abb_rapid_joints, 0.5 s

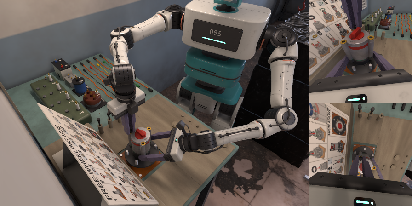R joints 85 20 -79 65 82 -96 -31, 577 -139 985, 0 0 -100, -97 26 0, 14. L joints 48 22 -63 76 93 -39 130, 559 -75 890, 24 -83 -50, -96 -27 0, 95. Torso joints 409. Base. Camera 964 210 1602, -62 -38 -68, -53 85 1
T_ROB_R: MoveAbsJ [85.5,20.2,-79.4,64.7,82.0,-96.4,-31.4], vmax, fine, tool0;
T_ROB_R: g_MoveTo 13.9;
T_ROB_L: MoveAbsJ [48.3,22.0,-62.8,75.7,92.6,-39.4,130.0], vmax, fine, tool0;
T_ROB_L: g_MoveTo 95.1;
Set_torso [408.7];
Set_base [0.0,0.0,0.0];

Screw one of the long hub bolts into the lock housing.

T_ROB_R: MoveAbsJ [84.6,19.7,-77.3,64.3,80.6,-97.8,29.2], vmax, fine, tool0;
T_ROB_R: g_MoveTo 6.9;
T_ROB_L: MoveAbsJ [48.4,22.1,-62.9,76.0,92.4,-39.4,130.5], vmax, fine, tool0;
T_ROB_L: g_MoveTo 85.7;
Set_torso [406.8];
